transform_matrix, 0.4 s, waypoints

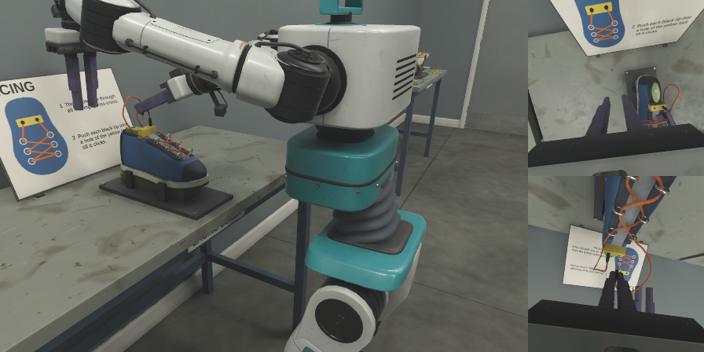R 543 92 1084, 89 17 -42, -19 98 0, 7. L 611 204 1106, 9 0 -100, -3 -100 0, 28. Base. Camera -227 812 1301, 46 -81 -37, -86 -50 1
right matrix: -0.414 -0.185 0.891 0.543 -0.079 0.983 0.168 0.092 -0.907 -0.001 -0.422 1.084; gripper: 0.007
left matrix: 0.996 -0.027 0.085 0.611 -0.027 -1.000 -0.004 0.204 0.085 0.002 -0.996 1.106; gripper: 0.028
base: 0.000 0.000 0.000

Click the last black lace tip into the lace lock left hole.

right matrix: -0.414 -0.180 0.892 0.544 -0.081 0.984 0.162 0.092 -0.907 -0.005 -0.421 1.072; gripper: 0.000
left matrix: 0.996 -0.028 0.088 0.612 -0.027 -1.000 -0.004 0.204 0.088 0.002 -0.996 1.107
